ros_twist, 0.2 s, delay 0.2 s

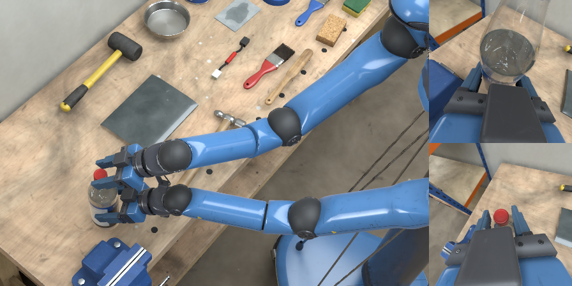R 824 -30 1128, 78 -18 -60, -22 -97 0, 48. L 820 -29 971, 82 -27 -51, -31 -95 1, 71. Camera 765 841 2655, -13 -52 -84, -99 12 8

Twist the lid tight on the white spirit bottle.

right_twist: {linear: {x: -0.001, y: 0.001, z: -0.003}, angular: {x: -0.02, y: 0.02, z: 1.45}}
right_gripper: {position: 0.048}
left_twist: {linear: {x: 0.000, y: 0.000, z: 0.000}, angular: {x: 0.00, y: 0.00, z: 0.00}}
left_gripper: {position: 0.064}
